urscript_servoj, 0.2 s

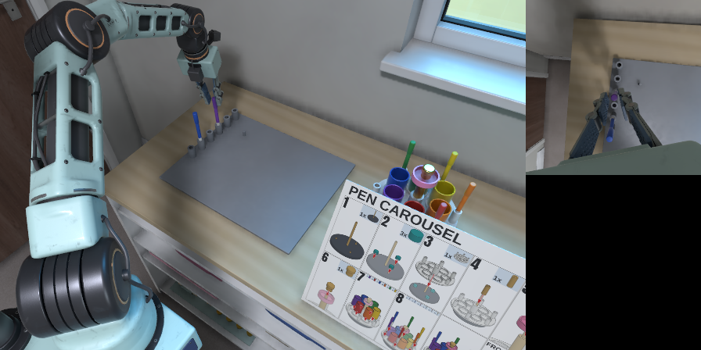R joints -48 59 -37 66 37 50 -11, 649 333 147, 25 9 -96, 35 -94 1, 24. Torso joints 340. Base. Camera -7 -331 822, 53 40 -74, 57 -82 -4
servoj([-0.8414, 1.0261, -0.6409, 1.1583, 0.6465, 0.8728, -0.1893])
rq_move(211)
set_torso([0.340])
set_base([0.000, 0.000, 0.0000])

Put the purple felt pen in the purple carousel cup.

servoj([-0.8392, 1.0314, -0.6379, 1.1577, 0.6473, 0.8683, -0.1893])
rq_move(239)
